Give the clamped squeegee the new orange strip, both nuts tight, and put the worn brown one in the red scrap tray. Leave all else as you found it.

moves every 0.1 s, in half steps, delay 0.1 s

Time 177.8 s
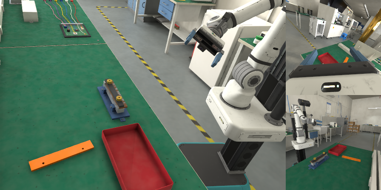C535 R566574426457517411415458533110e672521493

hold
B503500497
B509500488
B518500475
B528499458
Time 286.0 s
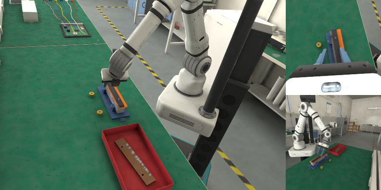C535 R486647471484586548595500531042e551531478

R429514511452542492500
R435528510452540496500
R444546506457538501500
R461552503465532503500
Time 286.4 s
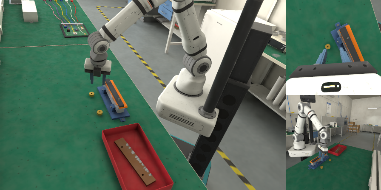C535 R472650473500598520600500503042e541534485

R480550502474522503500
R493534499485512501500
R499516498494506501500
hold
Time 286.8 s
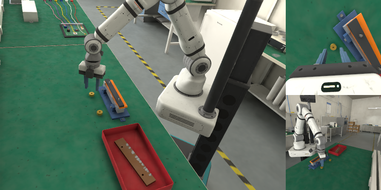C535 R467659473500600501599500485042e533538489

hold
hold
hold
R501510502500500500494
R501524502
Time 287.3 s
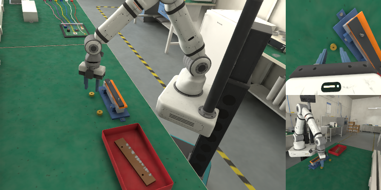C535 R467660473500600500599500484042e533539489

R501536502
R500538500
R500530500
R500522500
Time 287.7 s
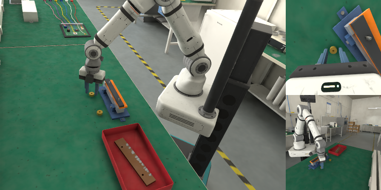C535 R467667473500600500599500484036e530541489

hold
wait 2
R502500499500500500464
hold
R500500500
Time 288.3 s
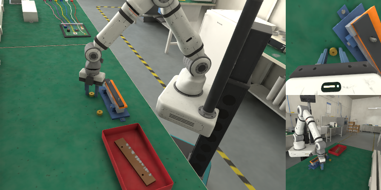C535 R467669473500600500599500484036e528542488

hold
hold
hold
hold
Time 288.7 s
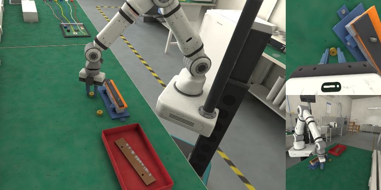C535 R467669473500600500599500484025e528542488

hold
R500486500
R500470500
R500442500500506500500
R504422503500516500500
R518410508500526500500
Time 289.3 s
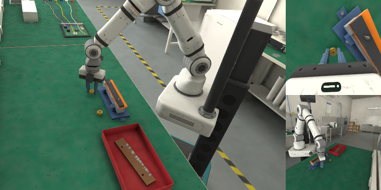C535 R467663473500600500599500483025e532540489

R536414517500532500500
R556440527500534500500
R571470534499532498500
R571492534499526498500
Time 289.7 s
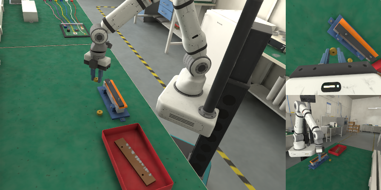C535 R473647476499600500593501463025e545531493

R561502528500520500500
R540510519502512499500
R522516511502506499500
R507512505
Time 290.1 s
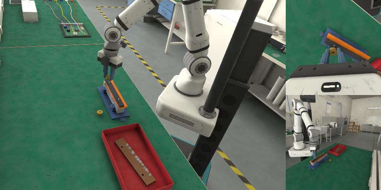C535 R485647482499600500586501450025e554526496

hold
hold
hold
hold
R502504499
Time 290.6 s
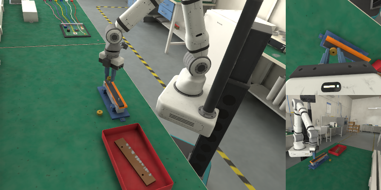C535 R486648483500600500586501449025e553527496

R502508499
R500510500
R498508501
R500508500
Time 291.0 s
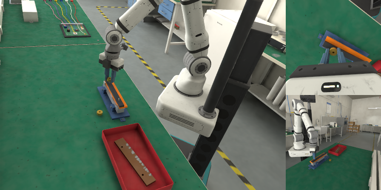C535 R487650483500600500586500449025e552527496

R500508500
R500508500
R500506500
R500504500
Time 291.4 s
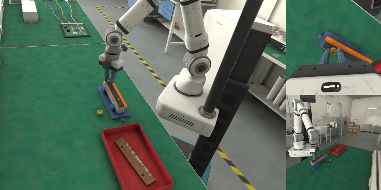C535 R486652483500600500586500449025e551527495

hold
hold
R500502500498548501500
R500502500497594499500
R500502500497618499500
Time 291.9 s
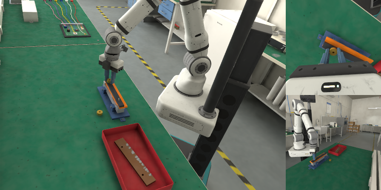C535 R486652483500600500580500441025e551528495

R500502500499618498500
R500502500499620498500
R500502500497620499500
R500502500497620499500
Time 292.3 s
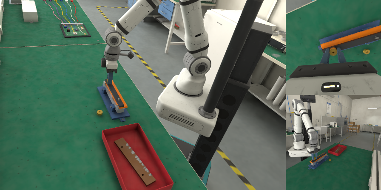C535 R486652483500600500511500401025e551528495

R500502500497620499500
R500502500498620501500
R500502500498620501500
R500502500498620501500
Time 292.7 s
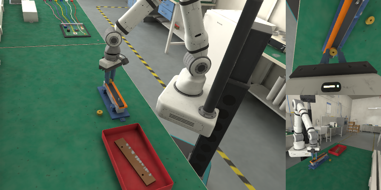C535 R486652483500600501434500425025e551528495

R500502500498620501500
R500502500496620502500
R500502500496620502500
R500502500498620501500
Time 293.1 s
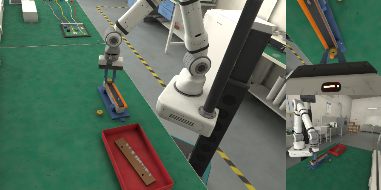C535 R486652483500600500400500499025e551528495

R500502500498620501500
R500502500498620501500
R500502500498612501510
R500502500500574500506
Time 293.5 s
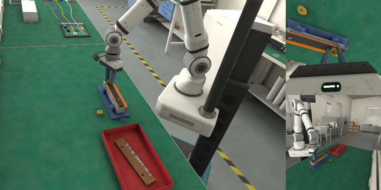C535 R486652483500600500433500574025e551528495

hold
hold
hold
hold
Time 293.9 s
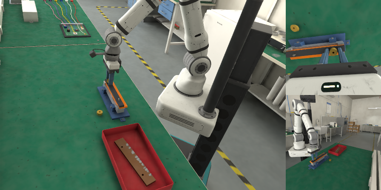C535 R486652483500600500460500592031e551528495

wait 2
R500500500500454500500
R500500500500408500500
R500500500500384500500
R500500500500382500500
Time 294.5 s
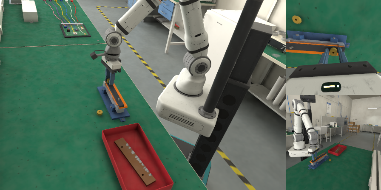C535 R486652483500600500434500575031e551528495

R500498500500380500500
R500498500501380502500
R500498500501380502500
R500500500503380501500
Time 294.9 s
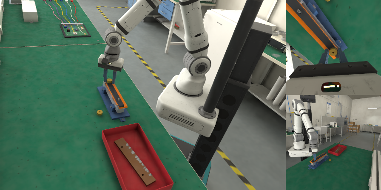C535 R486652483500600499400500502031e551528496

R500500500502382499500
R500500500502382499500
R500500500500382500500
R500500500501380502500
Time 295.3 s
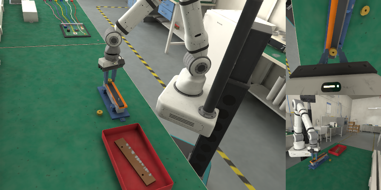C535 R486652483500600500431500427031e551528495

R500500500501380502500
R500498500503380501500
R500498500502382499500
R500500500502382499500
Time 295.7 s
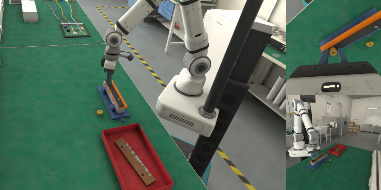C535 R486652483499600500508500400031e551528495

R501500502500380500500
R502500499501380502500
R502498499501380502500
R500500500503380501500
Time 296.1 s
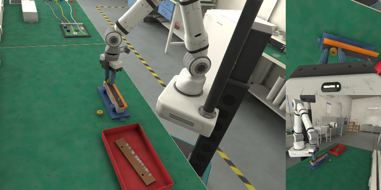C535 R486652483500600500579500439031e551528496

R498500501502382499500
R500500500500382500500
R500498500500382500500
R501498502501380502500
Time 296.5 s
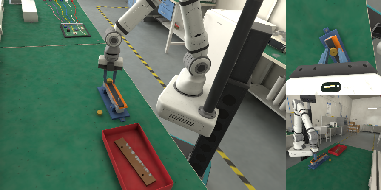C535 R486652483500600500598500518031e551528495

R500500500501380502500
R502500499501380502500
R500500500503382501500
R500500500503388501500
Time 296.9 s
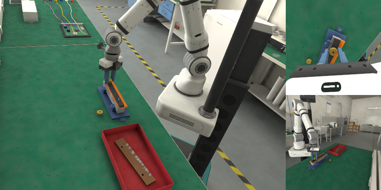C535 R487652483500600500552500585031e551528496

R500500500500428500500
R500500500500470500500
hold
R500500500500500500469
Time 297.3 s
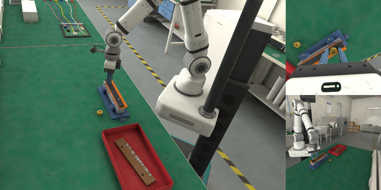C535 R486652483500600500502500600031e551528495

hold
hold
R500498500
hold
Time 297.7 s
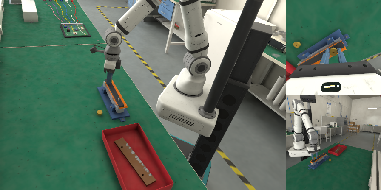C535 R486652483500600500502500600025e551528495

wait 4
R500496500
hold
hold
R500496500500546500500
R500496500500592500500
R500496500497618499500
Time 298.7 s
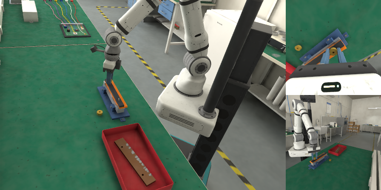C535 R486652483500600500522500598025e551528495

R500496500497620499500
R500496500497620499500
R500496500498618501500
R500496500498618501500
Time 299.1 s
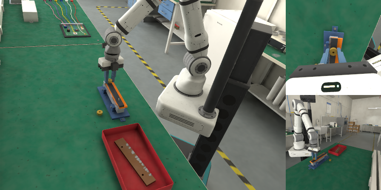C535 R486652483500600500587500550025e551528495

R500496500498620501500
R500496500498620501500
R500496500498620501500
R500496500498620501500
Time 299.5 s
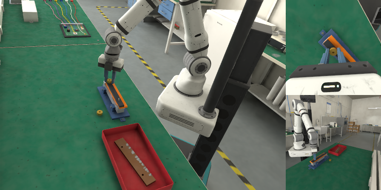C535 R486652483500600500595500469025e551528495

R500496500498620501500
R500496500498618501500
R500496500497618499500
R500496500497620499500
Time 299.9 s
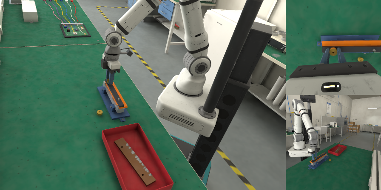C535 R486652483500600500541501409025e551528495

R500496500498620501500
R500496500498620501500
R500496500498618501500
R500498500497618499500
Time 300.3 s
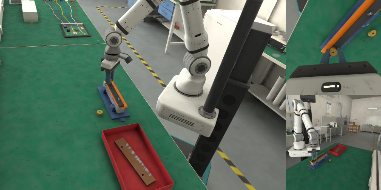C535 R486652483500600501459501409025e551528495

R500498500498620501500
R500496500498620501500
R500496500498620501500
R500496500498620501500
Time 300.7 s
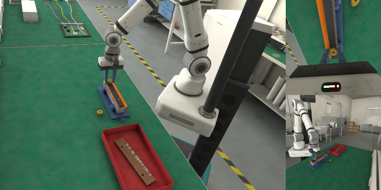C535 R486652483500600501405501469025e550528495

R500496500498620501500
R500498500498618501500
R500498500498618501500
R500498500498620501500
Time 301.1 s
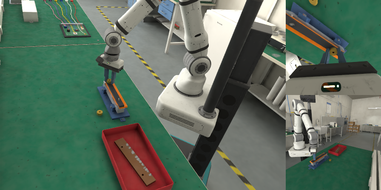C535 R486652483501600500413500549025e550528495

R500496500498612501510
R500496500498572501506
R500496500500530500500
R501498502500506500500
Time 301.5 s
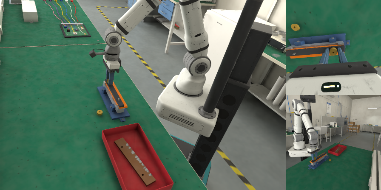C535 R486652483500600500459500591033e551528495

hold
hold
hold
hold
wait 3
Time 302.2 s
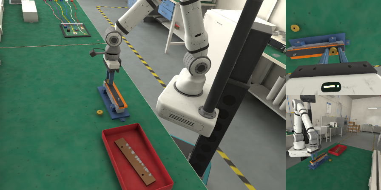C535 R486652483500600500460500592031e551528496

hold
R502502499
hold
R500500500
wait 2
R500500500500454500500
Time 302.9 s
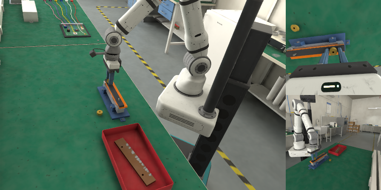C535 R487652483500600500460500592031e551528496

R500500500501408502500
R500500500501382502500
R500500500500380500500
R500500500502380499500
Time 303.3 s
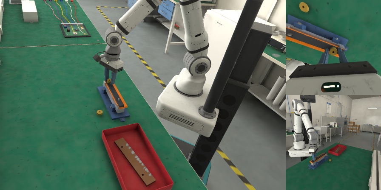C535 R487652483499600500414500552031e551528496

R500500500503382501500
R502498499501382502500
R500498500500380500500
R500500500500380500500
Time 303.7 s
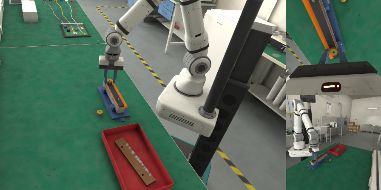C535 R487652483499600500404499471031e551528495

R500500500502380499500
R500500500503382501500
R500500500501382502500
R500500500500380500500
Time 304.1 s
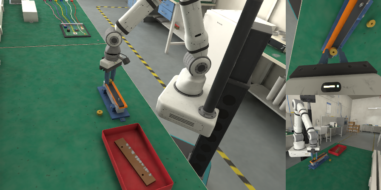C535 R486652483500600500457500410031e551528495

R500498500502380499500
R500500500503380501500
R500500500501382502500
R500500500500382500500
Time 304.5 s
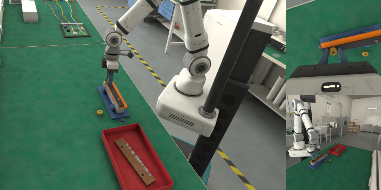C535 R487652483500600500539500408031e551528495

R500500500502382499500
R500500500503380501500
R500498500501380502500
R500498500500380500500
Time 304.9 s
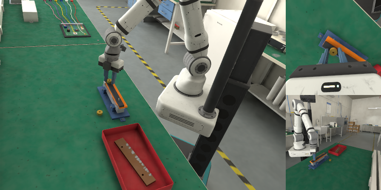C535 R486652483500600500594500467031e551528495

R500500500500382500500
R500500500503382501500
R500500500501380502500
R500500500501380502500
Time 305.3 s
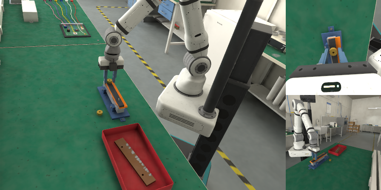C535 R486652483500600500588500547031e551528496

R500500500500382500500
R500498500503382501500
R500500500501388502500
R500500500500426500500
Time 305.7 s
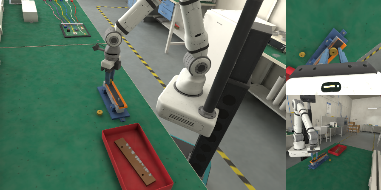C535 R486652483500600500524500597031e551528495

R501500502500470500500
hold
R502500499500500500469
hold
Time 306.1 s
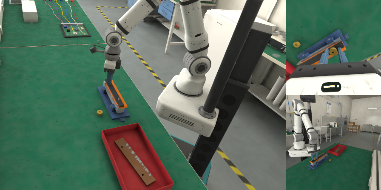C535 R487652483500600500502500600031e551528496

hold
hold
hold
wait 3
R500498500500546500500
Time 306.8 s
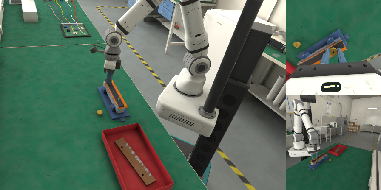C535 R487652483500600500502500600024e551528495

R500498500500594500500
R500498500500618500500
R500498500497618499500
R500498500497618499500
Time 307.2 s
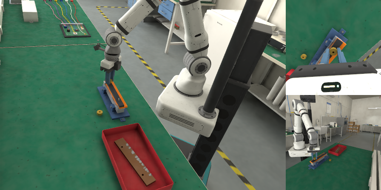C535 R487652483500600500551500586024e551528495

R500498500498620501500
R500498500500620500500
R501498502498620501500
R501498502498620501500
